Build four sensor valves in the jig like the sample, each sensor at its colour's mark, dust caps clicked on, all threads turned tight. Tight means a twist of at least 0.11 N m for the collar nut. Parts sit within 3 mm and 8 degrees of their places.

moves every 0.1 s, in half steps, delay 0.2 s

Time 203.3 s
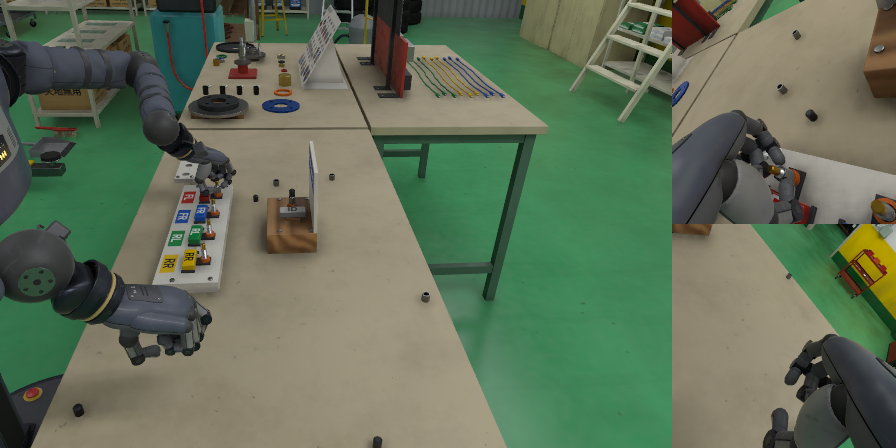C532 R451626369506600503587494549015t517526606i517568608m507544574r490540566l479539559e360576313 L432648520504600504436506423006t518468606i518438608m506457574r490460566l478461560e379591570

Lt500504500i501505500
Lt500498498i501503498
Lt501487494i502511493m500500497r500499498l501499498
Lt503478489i504518487r500500497
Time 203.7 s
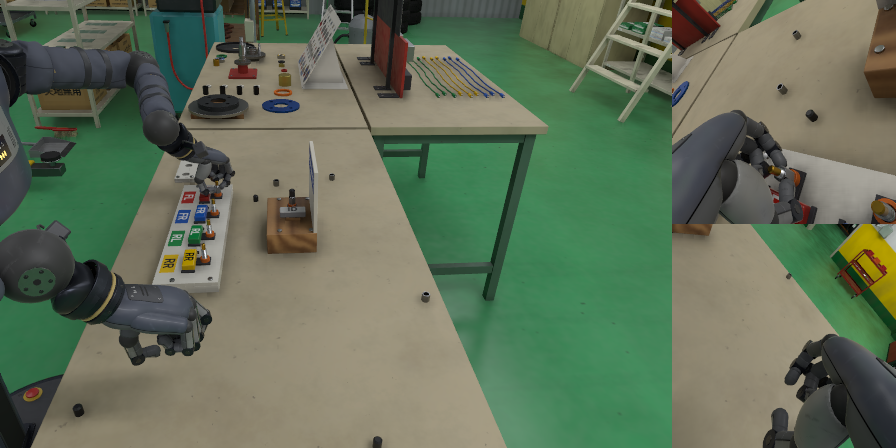C532 R451626369506600502587494549015t517526606i517568608m507544574r490540566l479539559e360576313 L432648520504600504437506423005t518470606i519442608m506457574r490460566l478461560e379591570

Lt503477486i505520485m500500497r500500497l501500497
L500502500500502500500t503477486i505522484m500500497r500500497l501500497
L500502500500510500500t503476485m500500497r500500497
L499504502500522500500i505523483m500500497r500500497l500500498
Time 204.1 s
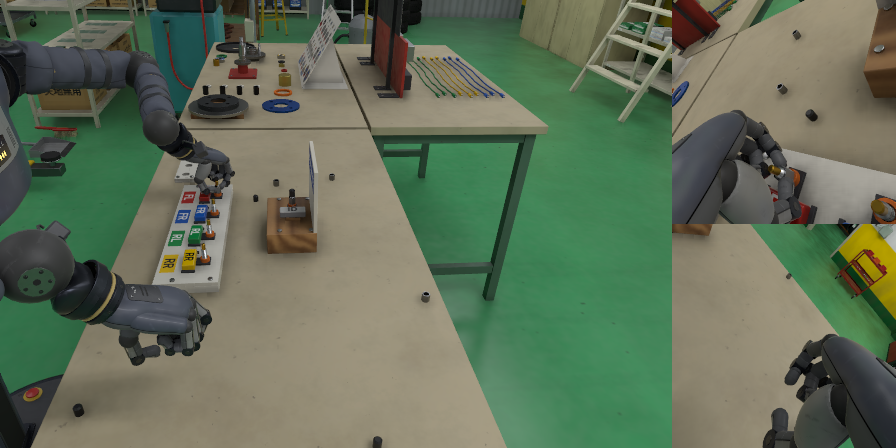C532 R451626369506600503587494549015t517526606i517568608m507544574r490540566l479539559e360576313 L432648520504600504436506423003t518467606i518442608m506457571r490460563l479461557e379591570

L499506502500532500500m500500497r500500497l500500498e472486523
L499506502500540500500
L501506503501544503500m500500497r500499497l500499498
L501506503501544503500
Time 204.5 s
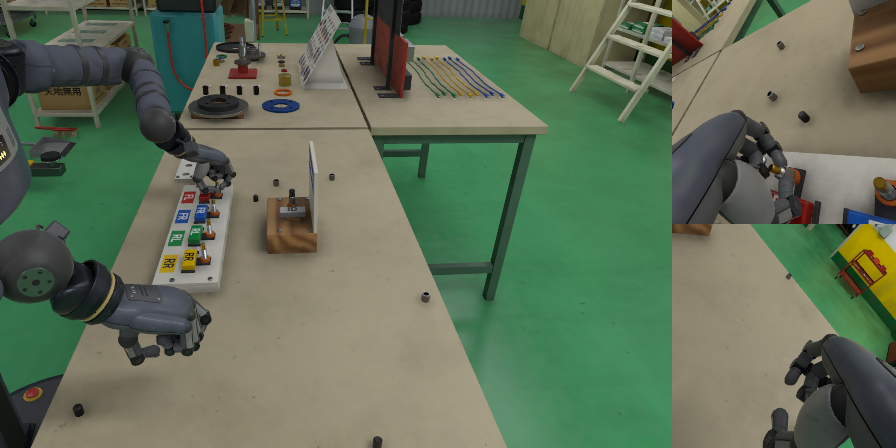C532 R450626369506600503587494549015t517526606i517568608m507544574r490540566l479539559e360576313 L432648520505600504424506435002t518466606i519442608m506456567r490460560l479461554e375589573

L501506503500544500500
L501506503500544500500m500499498r500499499l500499499e458486523
L501506503500544500500
L502506501500544500500
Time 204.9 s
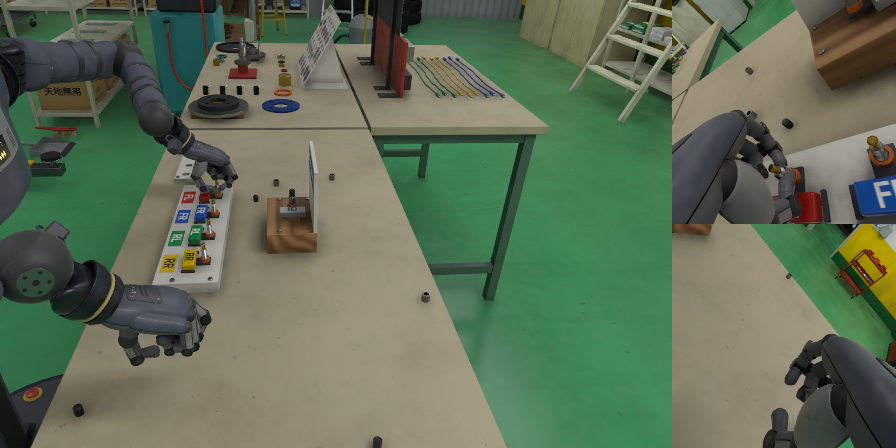C532 R450626369506600503587494549015t517526606i517568608m507544574r490540566l479539559e360576313 L433648520505600502407505462002t518466606i519442608m506456565r490459557l479460552e367586578

L502506501500544500500m500499499r499499499l500499499
L502506501498544499500e469482512
L502506501498544499500
L502506501500544500500
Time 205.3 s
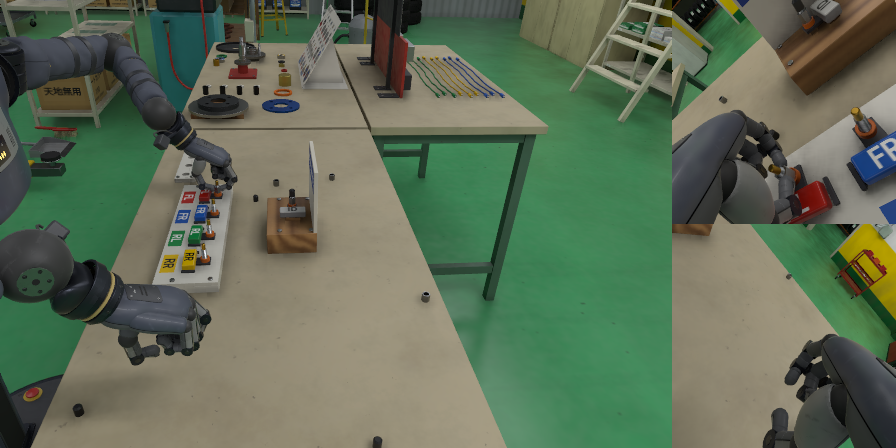C532 R450626369506600503587494549015t517526606i517568608m507544574r490540566l479539559e360576313 L433648520505600500400505497003t519466606i519442608m506455563r490458556l478458551e358582582

L502506501500544500500
L502506501500544500500
L502506501500544500500
L503506499500536500500
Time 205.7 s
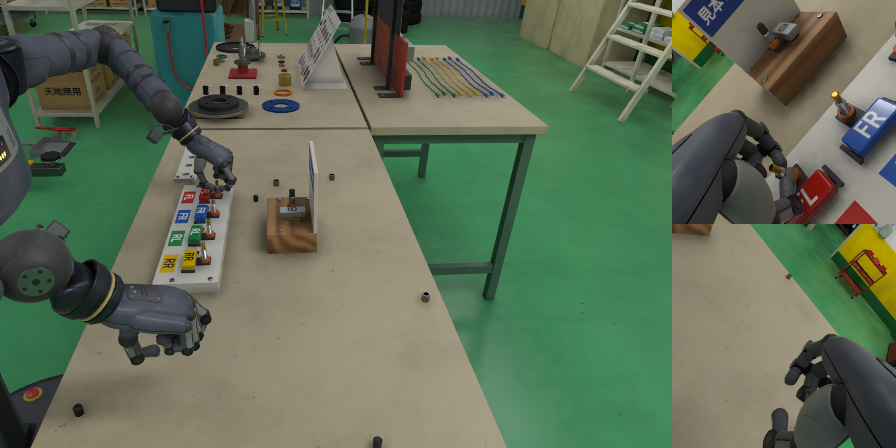C532 R450626369506600503587494549015t517526606i517568608m507544574r490540566l479539559e360577313 L433648520505600499403505524003t520467606i518442608m506455563r490458556l478458551e354579584

L501506498500520500500
hold
hold
Lt499480488i505520486r500499500
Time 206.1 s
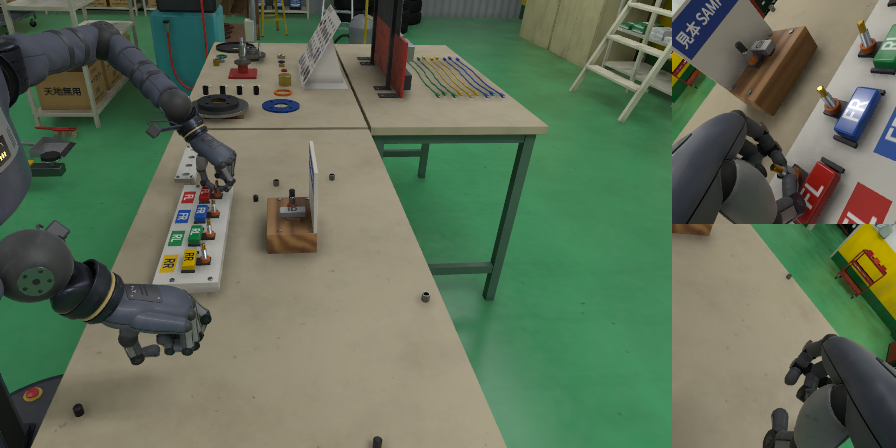C532 R450626369506600503587494549015t517526606i517568608m507544574r490540566l479539559e360577313 L433648520505600498410505542004t523467607i518442609m506455563r490458556l478458551e353577584

Lt499492496i502509495
Lt500501500i500499500r500501500
Lt500502500i500498500r500501500
Lt500504501i499496500
Lt500505500i499496500
Lt497505500i499494499m500501505r500502502l500501501
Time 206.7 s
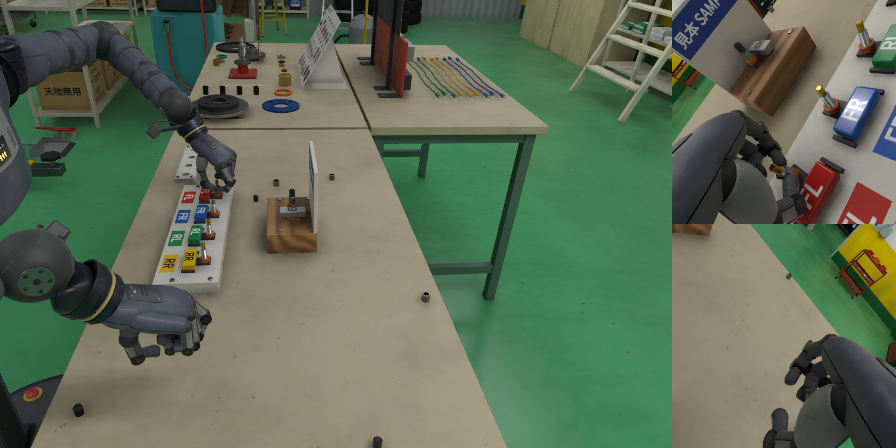C532 R451626369506600503587494549015t517526606i517568608m507544574r490540566l479539559e360577313 L433648520505600498410505543005t523468606i518441609m506455563r490458556l478458551e353577584

Lt496504500m500501506r500501506l501502505
Lt495502500m500500506l500502504
Lt495501500m500500506r500500504l501502506
Lt496500500i500501500m500501505r500500502
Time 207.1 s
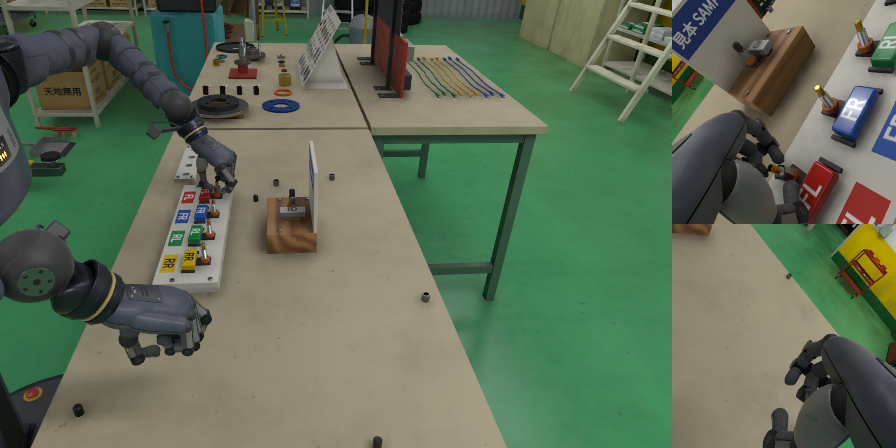C532 R451626369506600503587494549015t517526606i517568608m507544574r490540566l479539559e360577313 L433648520505600498410505543013t520473606i517435608m506456567r490460558l478459552e353577584

Lt499499500i500501500m500501504r500500502l501501504
Lt501499500r500500502
Lm500500501r500500502l500500501
Lt501499500r500500502
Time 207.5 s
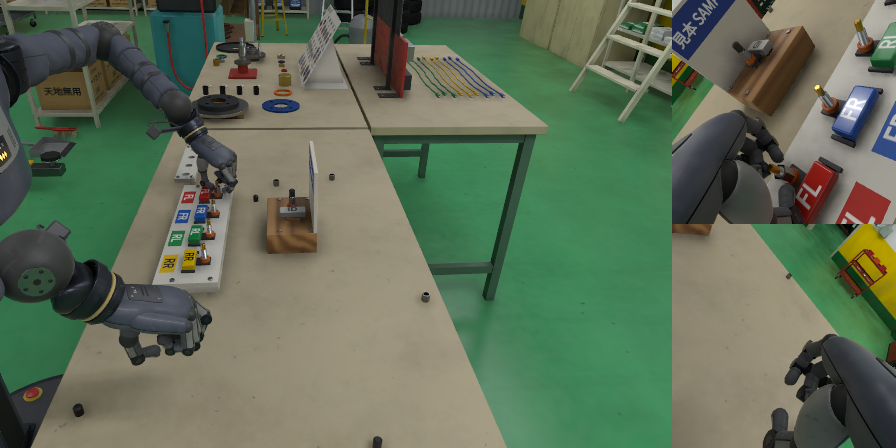C532 R451626369506600503587494549015t517526606i517568608m507544574r490540566l479539559e360577313 L433648520505600498410505543013t516473606i517434608m506457573r490460564l479461559e353577584

hold
Lt500501500i500498500
hold
L500498500
L500490500
L500476500
L502456504
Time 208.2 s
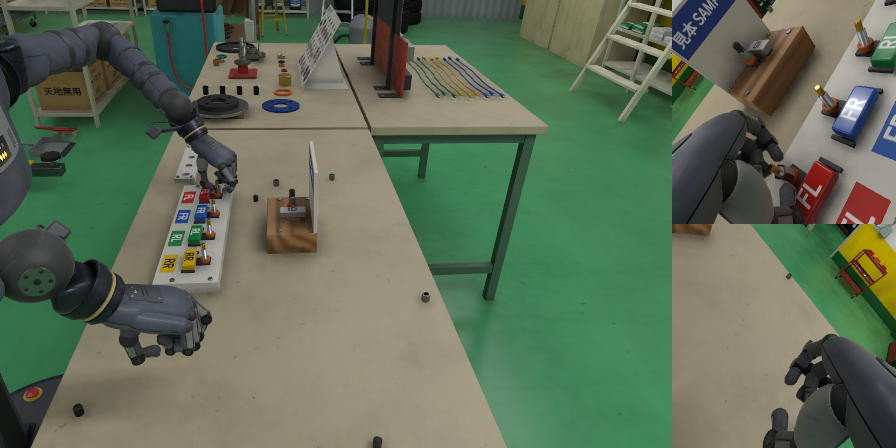C532 R451626369506600503587494549015t517526606i517568608m507544574r490540566l479539559e360577313 L433648520505600498410505543014t517473606i517433608m506457574r490460566l478461559e353577584

Re502500501 L512446512e492472502
L536458536e504476498
L562478559e518482494
L577492573
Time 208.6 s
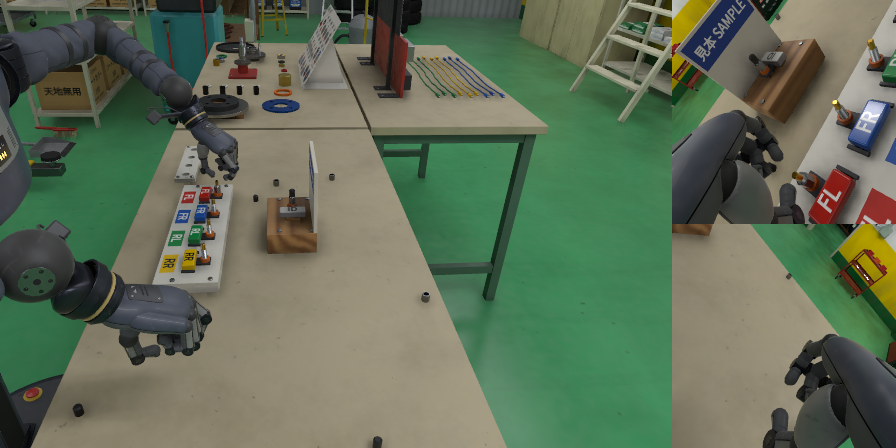C532 R451626369506600503587494549015t517526606i517568608m507544574r490540566l479539559e360577313 L435639522505600498410506543014t517473606i517432608m506457574r490460566l478461559e352573585

L580502577
L578514576498502499500
L574524571
L563540562
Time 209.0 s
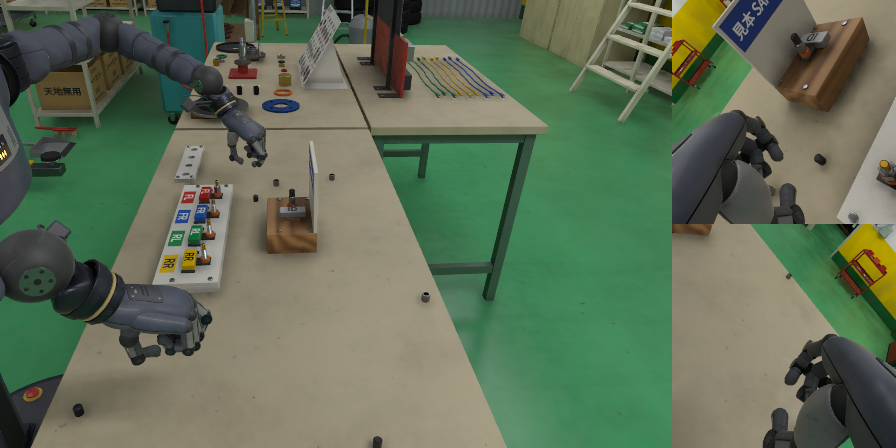C532 R451626369506600502587494549015t517526606i517568608m507544574r490540566l479539559e360576313 L451638537504600498410505543014t517473606i517432608m506457574r490460566l478461559e357571583

L550550549
L531544533
L516530519
L506516509
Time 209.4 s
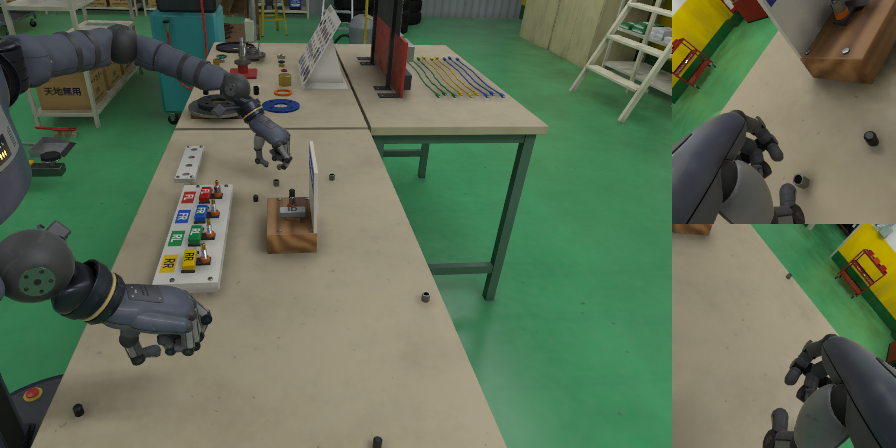C532 R451626369506600502587494549015t517526606i517568608m507544574r490540566l479539559e360576313 L464647549505600497410506544014t517473606i517432608m506457574r490460566l478461559e366577580

hold
hold
L499500497
L500510493502496501500e504492498
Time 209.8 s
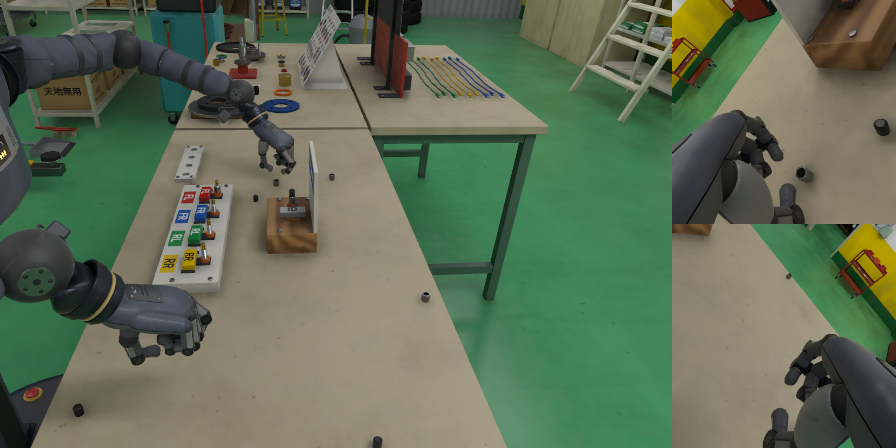C532 R451626369506600503587494549015t517526606i517568608m507544574r490540566l479539559e360576313 L465650551505600497410506544014t517473606i517432608m506457574r490460566l478461559e368580579

L500522488503490499500e507490497
L500526488501490498500e507496497
L498526492500494500500
L499522497
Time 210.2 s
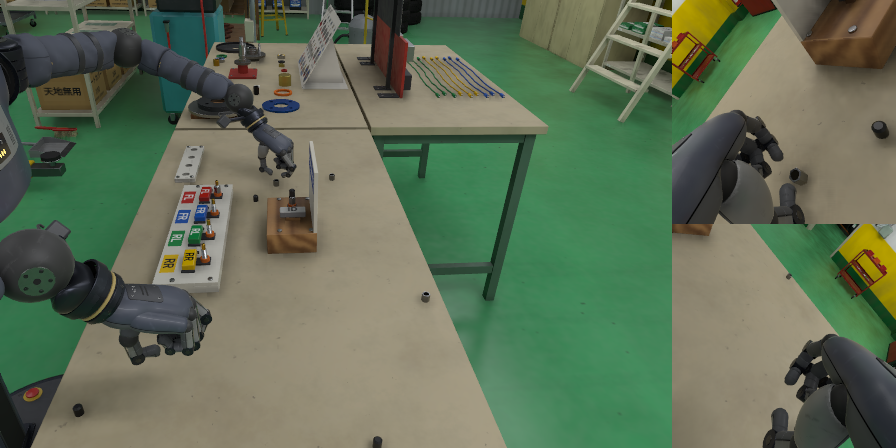C532 R451626369506600502587494549015t517526606i517568608m507544574r490540566l479539559e360576313 L465653549505600498409506540014t517473606i517432608m506457574r490460566l478461559e368579578

L500520500
L500510500
hold
hold
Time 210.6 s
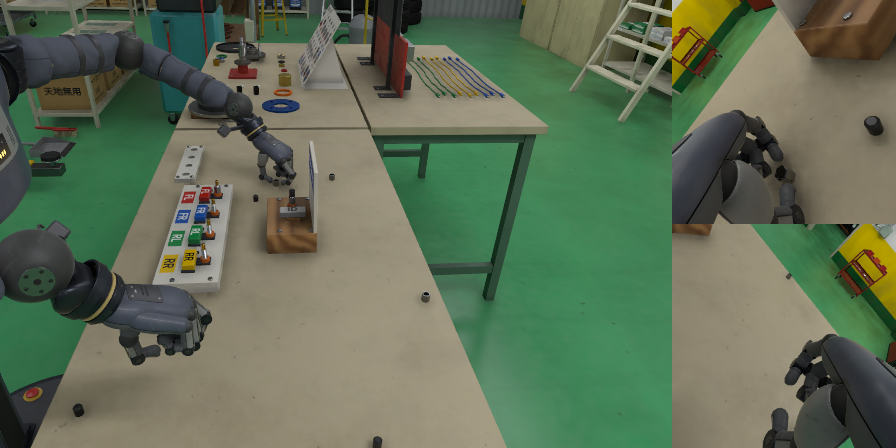C532 R451626369506600502587494549015t517526606i517568608m507544574r490540566l479539559e360576313 L465657549505600498408505538014t517473606i517432608m506457574r490460566l478461559e369580577

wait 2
Lt500496500i500504500
Lt500495500i500505500
hold
Li501505500
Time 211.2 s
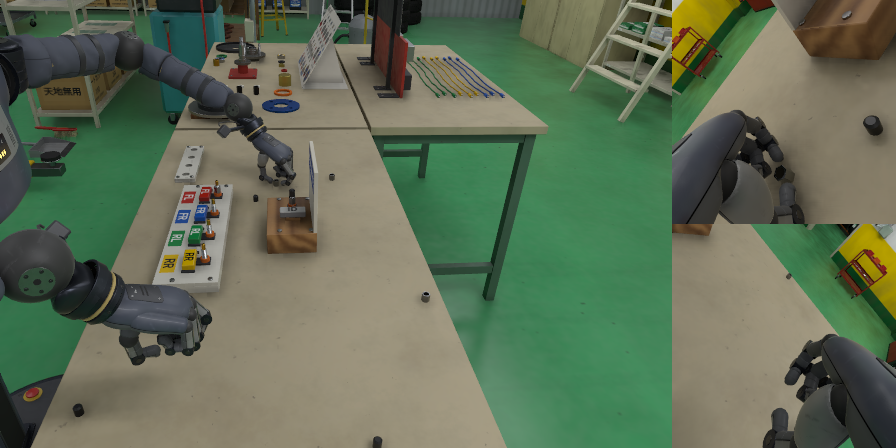C532 R451626369506600502587494549015t517526606i517568608m507544574r490540566l479539559e360576313 L465657549505600498408505538011t517472606i517434608m506457574r490460566l478461559e369581577

Li501505500
Lt500499500i500505500
Lt500497500i500505500
Lt501500500i500501500
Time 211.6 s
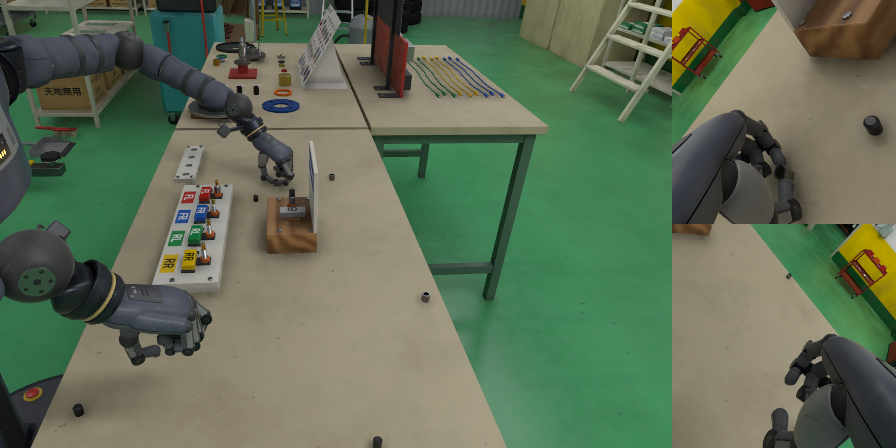C532 R451626369506600503587494549015t517526606i517568608m507544574r490540566l479539559e360576313 L465657549505600498408505538005t517468606i518440608m506457574r490460566l478461559e369581577

Lt501499499i501502498r500500499
Lt501496498i501504497m500500497r500500497l501499498
Lt500494497i501505497
L500494500m500500497r500500497l501499497
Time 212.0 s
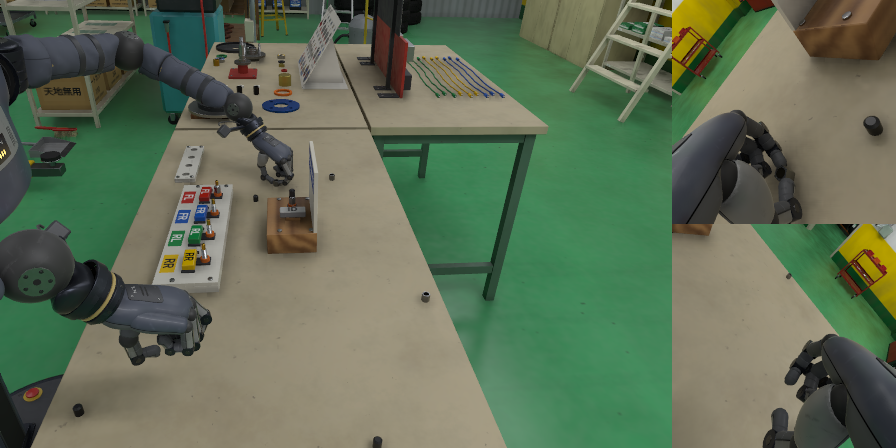C532 R451626369506600503587494549015t517526606i517568608m507544574r490540566l479539559e360576313 L465657549505600498408505538004t518468606i519442608m506457574r490460565l478461559e369581577

L500484500t500494497i501507497m500500497r500500497
L500470500m500500497l500500498
L498460496t500495498m500500497r500500497l500500498
L491444488500502500500m500500497l500500498
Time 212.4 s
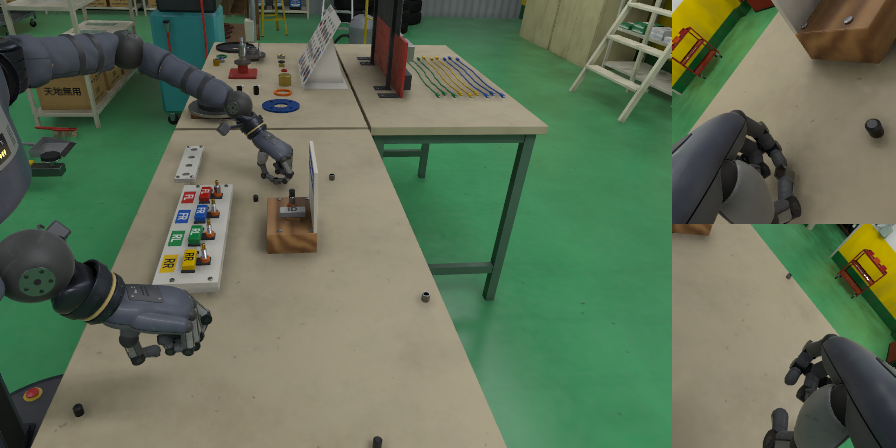C532 R451626369506600502587494549015t517526606i517568608m507544574r490540566l479539559e360576313 L465655549505600498408505539003t518467606i518442608m507456569r490460562l479460556e369580578

Re501500498 L485430474e485462509
L473430453500502500500m500500497r500499497l500499498e483458508
L462440435500504500500e481462507
L455458421
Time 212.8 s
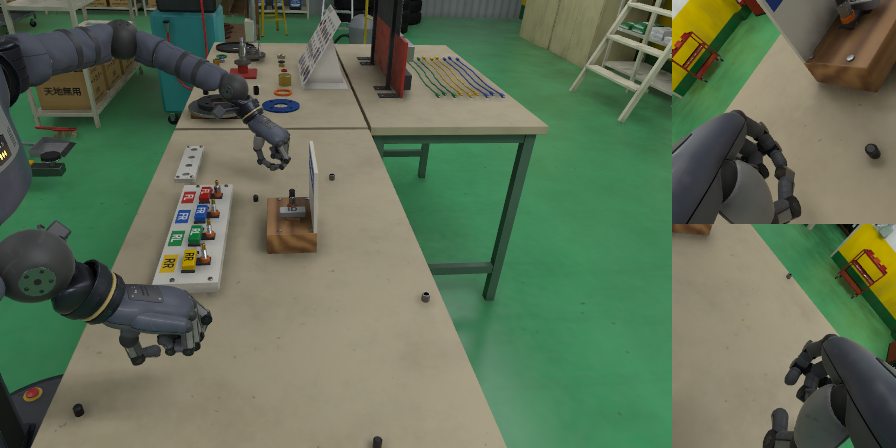C532 R451627369506600502587494549015t517526606i517568608m507544574r490540566l479539559e360576313 L463642545506600498408506539003t518467606i518442608m507456566r490460559l479460554e366574579

L450478413499502502500m500499498r500499499l500499498
L448490409499504502500
L448498409
L449502408500504500500r499499499
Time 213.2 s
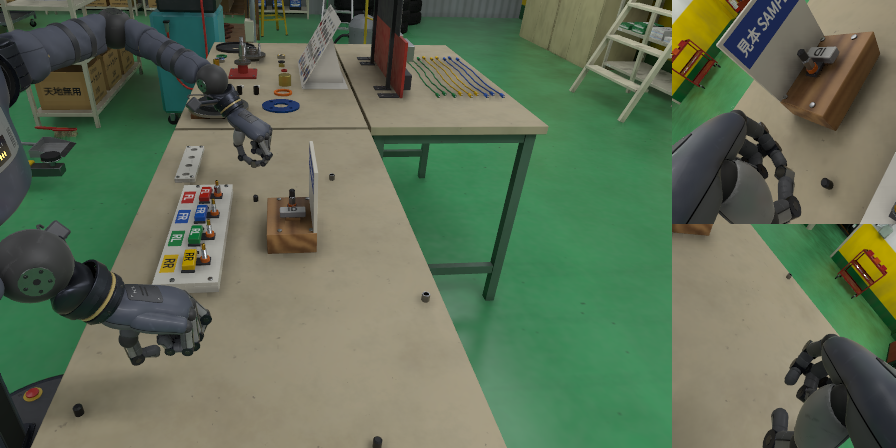C532 R451626369506600502587494549015t517526606i517568608m507544574r490540566l479539559e360575313 L453635528506600498409506541003t518467606i518442608m507456563r490458557l478459552e363568581

L449506410
L453508420499502502500
L458512430499502502500
L470512449
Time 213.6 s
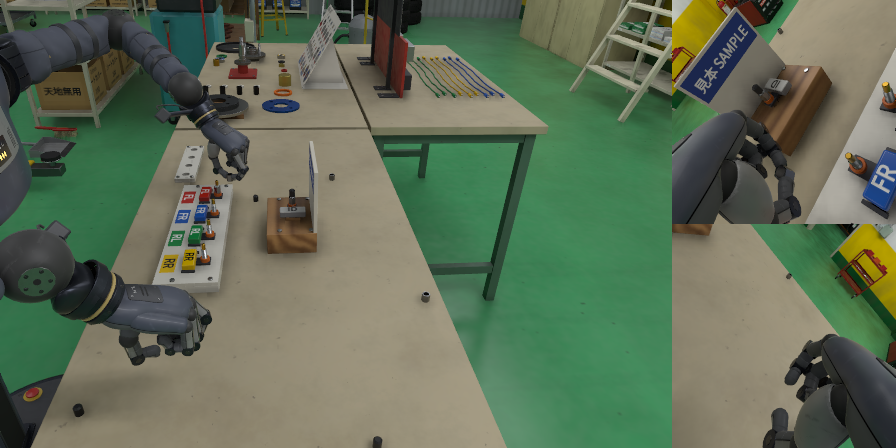C532 R451626369506600502587494549015t517526606i517568608m507544574r490540566l479539559e360575313 L442635509506600498410506543003t518467606i518442608m507455563r490458556l478458551e365569580

L481510465e516506493
L492506483e509500496
Le503498499
hold
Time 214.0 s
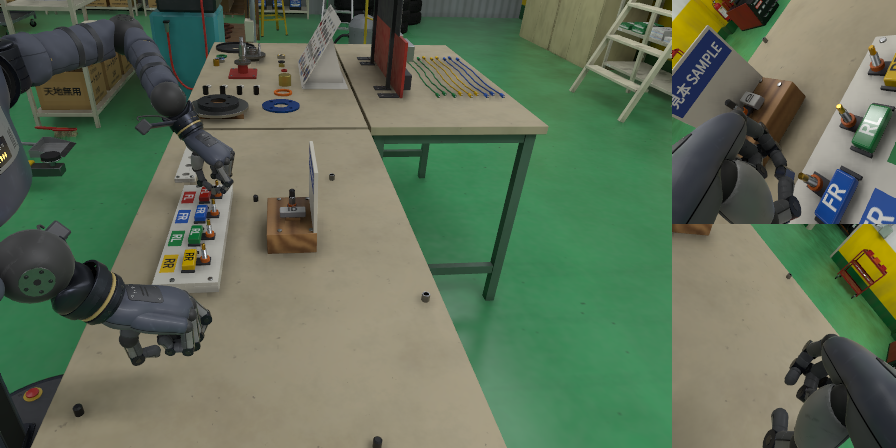C532 R451626369506600503587494549015t517526606i517568608m507544574r490540566l479539559e360576313 L436638499505600498410505544003t518467606i518442608m507455563r489458556l478458551e370571577

hold
L498504496
L494512494
L496518495
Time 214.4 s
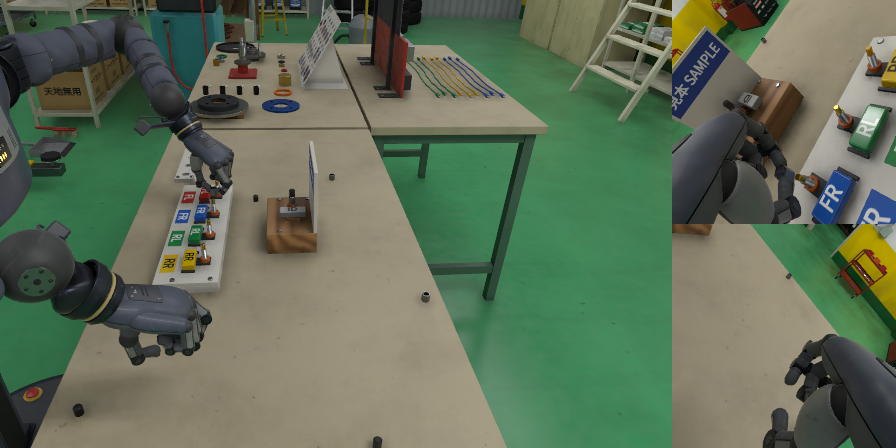C532 R451626369506600502587494549015t517526606i517568608m507544574r490540566l479539559e360576313 L436638499505600498410505544003t518467606i518442608m507455563r489458556l478458551e371571577

L498518499
L500520500
L500520500
L500522500
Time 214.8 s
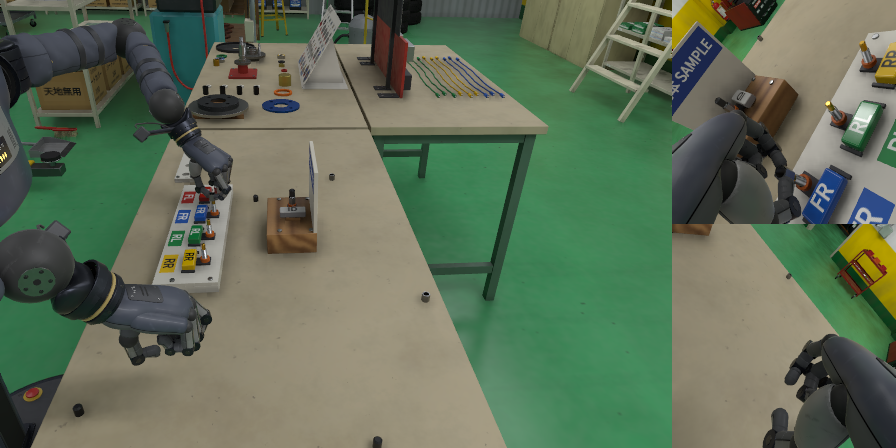C532 R451626369506600503587494549015t517526606i517568608m507544574r490540566l479539559e360576313 L435641498505600498410505544003t518467606i518442608m507455563r489458556l478458551e371573577

L500522500
L500518500
L500514500
hold
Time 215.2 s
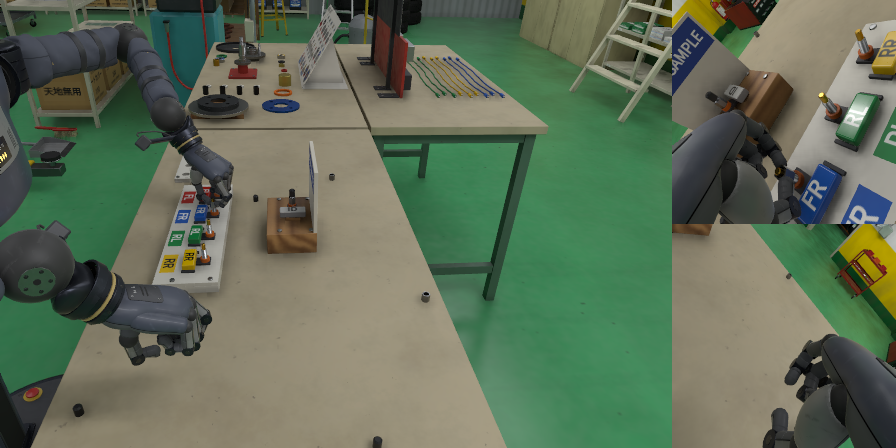C532 R451626369506600503587494549015t517526606i517568608m507544574r490540566l479539559e360576313 L435646498505600498410505544003t518467606i518442608m507455563r489458556l478458551e372576577

L499502502
hold
hold
L500502500500526500500t500494497i502508496e502476501
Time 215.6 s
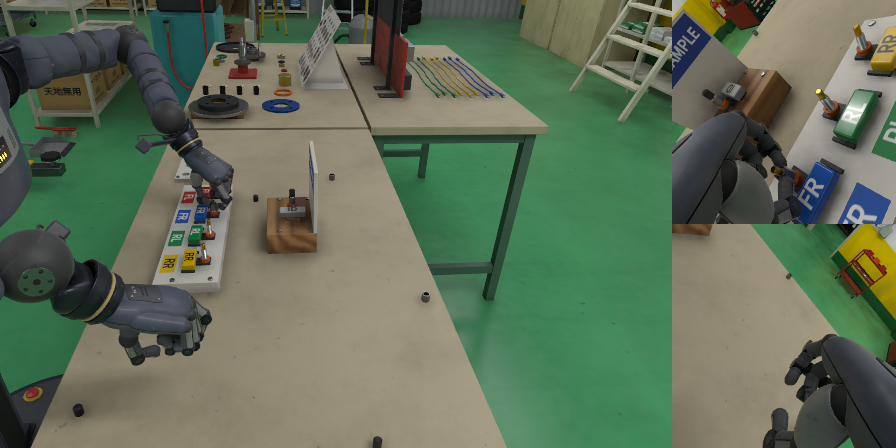C532 R451626369506600503587494549015t517526606i517568608m507544574r490540566l479539559e360576313 L435647498505600498410506544003t518467606i518442608m507455563r489458556l478458551e372577576

L500502500499550502500t500492496i502510495r500499500
L500502500498552499500e513440489
Re501506498 L500500500498546499500e519444484
L500500500500544500500e515466488
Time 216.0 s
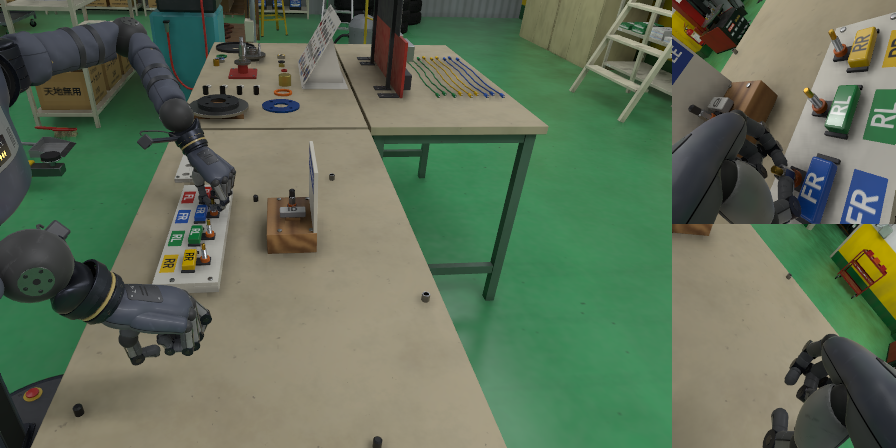C532 R451626369506600503587494549015t517526606i517568608m507544574r490540566l479539559e360575313 L435647497504600497423505563003t518467606i519442608m507455563r490457556l478458551e372572576

L503500499500542500500e508508495
L503500499500544500500e500542504
Re500498500 L500502500500556500500e497574505
L500502500500568500500e508582495
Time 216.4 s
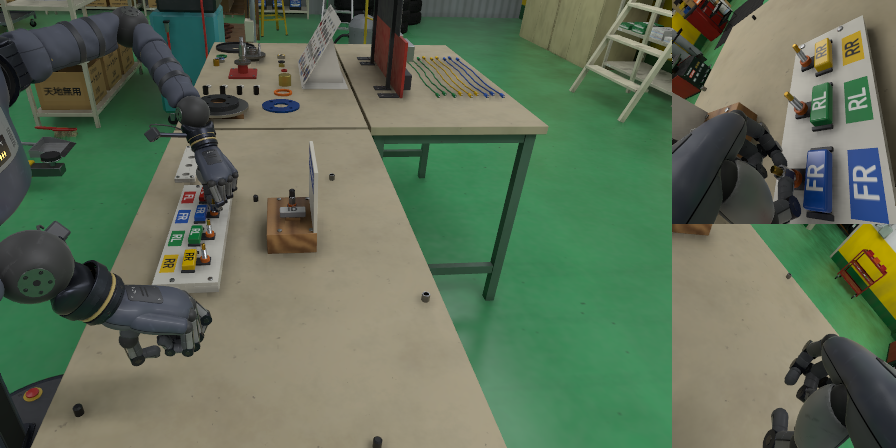C532 R451626369506600503587494549015t517526606i517568608m507544574r490540566l479539559e360576313 L436647497503600496446505584003t518467606i519442608m507455563r490457556l478458551e375566574

L500502500500574500500
L499502497500588500500
L499502497500602500500
L499502497500608500500e576516434
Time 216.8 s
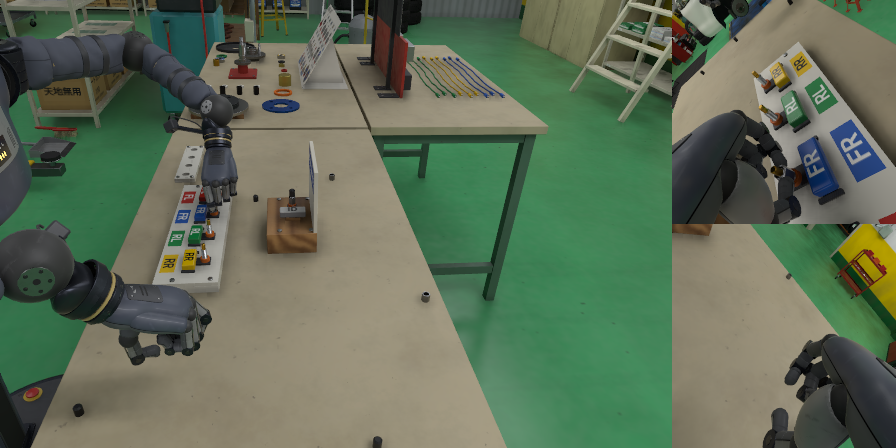C532 R451626369506600502587494549015t517526606i517568608m507544574r490540566l479539559e360576313 L435647497501600495493505600003t518467606i519442608m507455563r490457556l478458551e377580573

L499502497502610501500
L498500499502610501500
L498500499502610501500e568484415
L498502499503608499500
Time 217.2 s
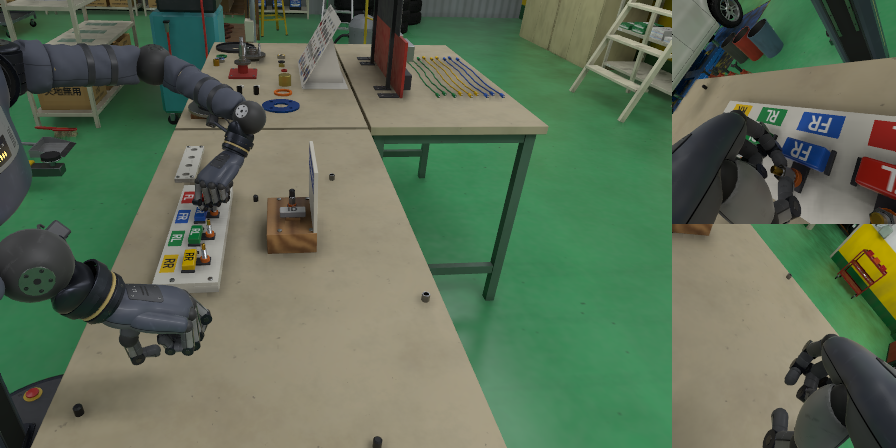C532 R451626369506600502587494549015t517526606i517568608m507544574r490540566l479539559e360576313 L435647497497600495565506575003t518467606i519442608m507455563r490457556l478458551e391584561

L498502499503608499500e551482421
L498500499503610499500e542476427
L499500502503608499500e534460437
L499500502504590498500
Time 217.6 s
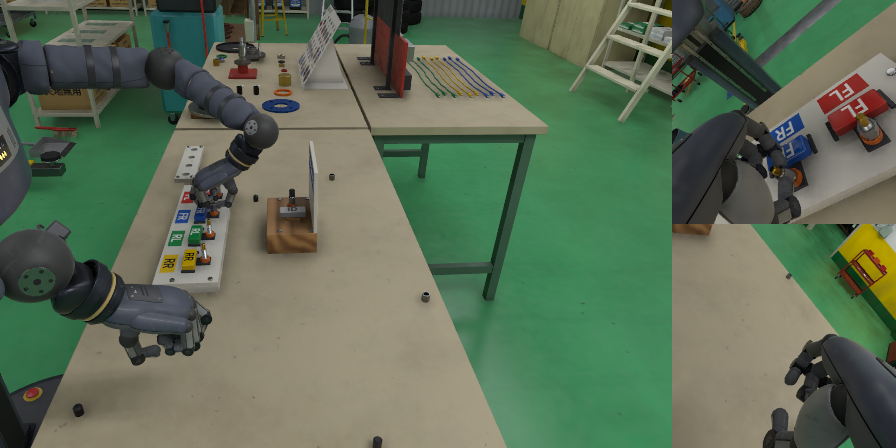C532 R451626369506600502587494549015t517526606i517568608m507544574r490540566l479539559e360576313 L434647496494600498600506507003t518467606i519442608m507455563r490457556l478458551e403582544

L499500502504568498500
L499500502503538499500
L502500501503514499500
hold
